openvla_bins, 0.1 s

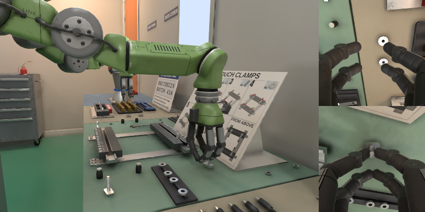R 122 135 580, -1 98 18, 56 15 -81, 3, tips 18 -9 147, 18 10 147, -18 7 146, -18 -5 146. L -175 -61 1132, -1 98 17, -24 -17 96, 31, tips 18 23 146, 18 -23 147, -18 -23 146, -18 23 146. Base. Camera 273, 1 -98 -18

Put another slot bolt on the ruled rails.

128 117 126 128 128 128 0 128 128 128 128 128 128 128 128 128 128 128 128 128 128 128 128 128 128 62 128 128 128 128 128 128 128 128 128 128 128 128 128 128 128
